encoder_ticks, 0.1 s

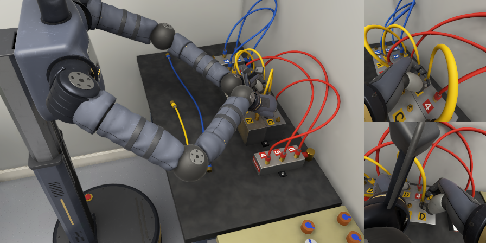R joints 58 30 -69 82 40 -48 78, 667 -64 1003, 9 52 -85, 98 -19 -1, 1, tips 15 35 125, 17 56 126, 7 45 63, -10 43 56, -22 42 51. L joints 64 -1 -85 53 7 -78 154, 733 17 994, 69 -21 -70, -33 -94 -5, 0, tips 16 -37 124, 16 -58 126, 7 -45 63, -10 -43 56, -22 -42 51. Torso joints 823. Base. Camera 178 -896 1888, 16 67 -72, 97 -23 0
2704,2388,1268,2986,2502,1501,2934,1,15,35,125,17,56,126,7,45,63,-10,43,56,-22,42,51,2781,2037,1076,2646,2128,1159,3797,0,16,-37,124,16,-58,126,7,-45,63,-10,-43,56,-22,-42,51,823,0,0,2048

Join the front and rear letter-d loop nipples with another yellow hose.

2696,2382,1264,2966,2498,1513,2927,0,16,48,121,18,45,122,7,45,63,-10,43,56,-22,42,52,2779,2028,1075,2625,2131,1170,3794,0,16,-49,121,18,-45,121,7,-45,63,-10,-43,57,-22,-42,51,822,0,0,2048
